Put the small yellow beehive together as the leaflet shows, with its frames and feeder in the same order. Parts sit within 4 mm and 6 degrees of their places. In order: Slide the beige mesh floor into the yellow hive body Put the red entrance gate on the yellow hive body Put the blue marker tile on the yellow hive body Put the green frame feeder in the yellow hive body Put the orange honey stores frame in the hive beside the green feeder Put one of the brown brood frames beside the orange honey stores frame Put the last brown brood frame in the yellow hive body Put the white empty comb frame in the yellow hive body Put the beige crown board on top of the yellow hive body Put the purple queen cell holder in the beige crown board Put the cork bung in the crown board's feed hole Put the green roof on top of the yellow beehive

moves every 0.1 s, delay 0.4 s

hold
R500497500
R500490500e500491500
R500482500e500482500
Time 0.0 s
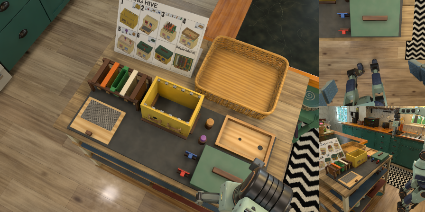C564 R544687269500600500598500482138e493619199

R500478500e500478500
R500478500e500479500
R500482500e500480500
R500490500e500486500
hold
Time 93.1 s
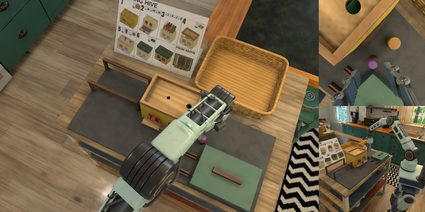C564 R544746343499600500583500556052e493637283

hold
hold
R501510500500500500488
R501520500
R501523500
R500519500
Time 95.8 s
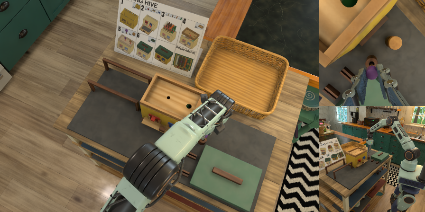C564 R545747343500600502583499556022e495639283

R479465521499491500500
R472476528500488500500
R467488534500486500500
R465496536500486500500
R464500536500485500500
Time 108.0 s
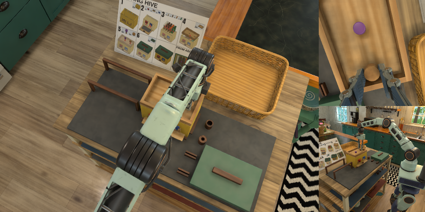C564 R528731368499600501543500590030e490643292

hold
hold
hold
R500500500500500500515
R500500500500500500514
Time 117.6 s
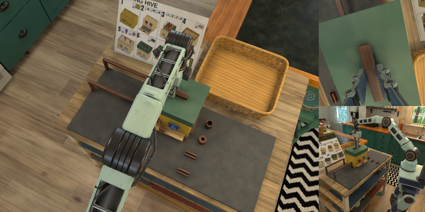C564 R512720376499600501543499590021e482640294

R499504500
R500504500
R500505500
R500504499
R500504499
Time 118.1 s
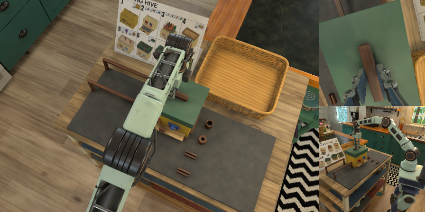C564 R512723376499600501543499590021e482640294

R500503500
R500503500
hold
hold
R500501500500500500518
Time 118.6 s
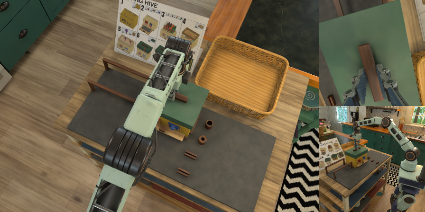C564 R512726376499600501543499590021e482641294

hold
hold
hold
hold
hold
hold
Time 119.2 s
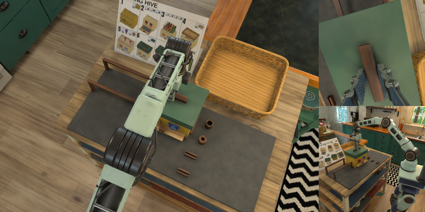C564 R512727376499600501543499590030e482641295

hold
R500484500
R498468497500500500514
R491465483
R485471469500500500527
R483476462
R482481461499500500515
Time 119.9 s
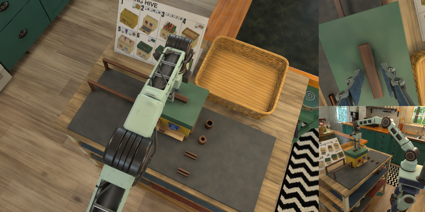C564 R512722376499600501543499590039e482641294

R484486466
R487489473499500501507
R491493482
R495496489
R498499495
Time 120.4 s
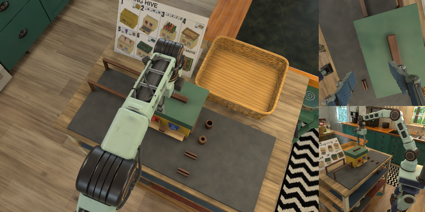C564 R503709358500600502543498590077e475624278

hold
hold
hold
hold
hold
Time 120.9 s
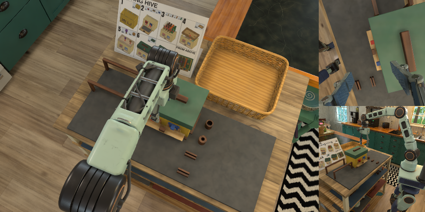C564 R500706351499600501543499590080e471618270

hold
hold
hold
hold
hold
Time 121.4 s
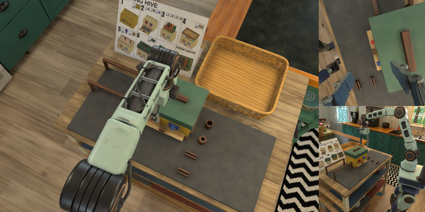C564 R500706351499600501543500590080e471618270

hold
hold
hold
hold
hold
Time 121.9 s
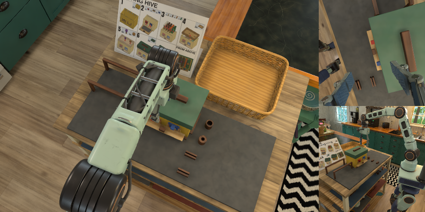C564 R500706351499600501543500590080e471618270

done
